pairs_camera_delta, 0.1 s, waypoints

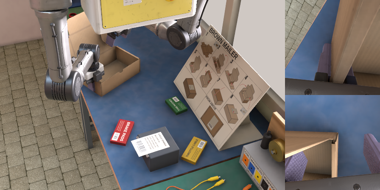R -118 -260 1723, -29 65 70, 54 -49 68, 94. L -211 -38 1607, 0 75 66, 69 -48 55, 9. Base. Camera 1916, 0 -75 -66

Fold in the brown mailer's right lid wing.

R: position x=+7 y=+5 z=-5 rotation rx=+0.2 ry=+0.2 rz=+0.3 | L: position x=+1 y=+1 z=+0 rotation rx=+0.2 ry=+1.3 rz=+0.6 grip=-9 | base forward=+0 left=+0 turn_left=+0.0
